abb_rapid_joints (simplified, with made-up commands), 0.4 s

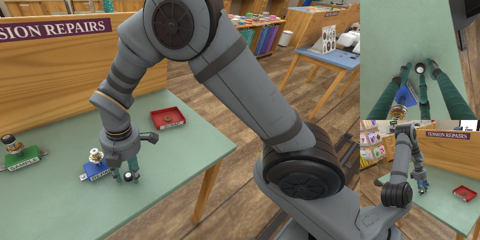R joints -2 -30 43 104 -9 37 -88, 536 209 877, 0 0 -100, -93 -36 0, 48. Torso joints 789. Base. Camera 200 292 1400, 58 -49 -65, -59 -80 7
MoveAbsJ [-2.3,-30.1,43.5,104.3,-9.5,37.2,-88.1], v10, fine, tool0;
g_MoveTo 48.1;
Set_torso [789.2];
Set_base [0.0,0.0,0.0];

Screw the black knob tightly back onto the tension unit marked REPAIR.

MoveAbsJ [-2.3,-30.1,43.5,104.2,-9.5,37.3,-88.1], v10, fine, tool0;
g_MoveTo 19.1;
